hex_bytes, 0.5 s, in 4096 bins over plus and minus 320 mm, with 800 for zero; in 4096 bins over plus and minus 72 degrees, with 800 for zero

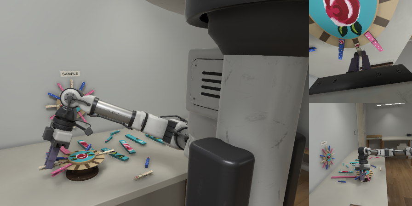R -331 336 636, -31 93 -21, 55 0 -83, 10. Base. Camera 398, 0 20 98, 100 -2 0

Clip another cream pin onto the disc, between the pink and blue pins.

83E8017EA800800800FFC800800800
